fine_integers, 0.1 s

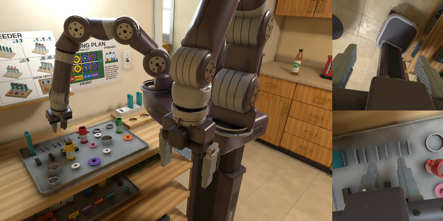R 400 -491 1000, 4 -47 -88, -99 -11 1, 31. L 280 255 1214, 0 0 -100, 29 -96 0, 94. Base. Camera 551 548 1538, -54 -73 -42, -81 58 3
40034,-49142,99975,20614,-18472,5043,3148,27978,25542,121383,-31050,-4644,71,9400,0,0,0

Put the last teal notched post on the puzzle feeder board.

45721,-47962,99254,20617,-18469,5025,3148,27968,25547,121382,-31051,-4646,85,9400,3,-3,3
